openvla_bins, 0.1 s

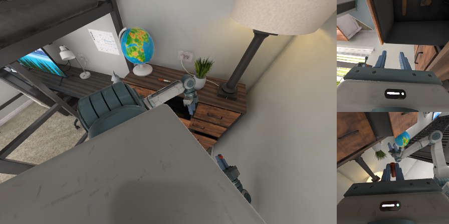R 289 259 642, -41 -86 30, -87 27 -41, 12. L 162 -8 755, 25 79 57, 50 -60 62, 36. Camera 1640, 0 -57 -82

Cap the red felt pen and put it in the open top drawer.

128 127 124 133 126 130 1 119 113 135 132 122 128 84
